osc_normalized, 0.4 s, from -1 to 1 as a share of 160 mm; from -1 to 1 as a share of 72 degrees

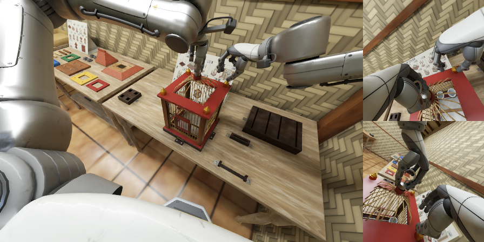R 617 -1 333, 22 26 -94, 60 72 34, 33, tips 14 26 134, 26 75 135, 7 75 135, -11 44 71. L 574 102 351, -1 1 -100, -100 -9 1, 20, tips 16 -33 135, 26 -69 136, 6 -69 136, -11 -43 71. Base. Camera 129 24 583, 61 20 -77, 31 -95 0

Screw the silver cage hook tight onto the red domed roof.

[0.000, 0.003, 0.000, 0.000, 0.000, 0.000, 0.35, 0.000, 0.000, 0.000, 0.000, 0.000, 0.000, 0.000, 0.000, 0.000, 0.000, 0.000, 0.000, 0.003, 0.009, -0.002, -0.004, -0.001, -0.486, 0.96, 0.008, -0.103, -0.048, -0.012, 0.060, -0.023, 0.000, 0.046, -0.030, 0.000, 0.000, -0.015, 0.000, 0.000, 0.000]
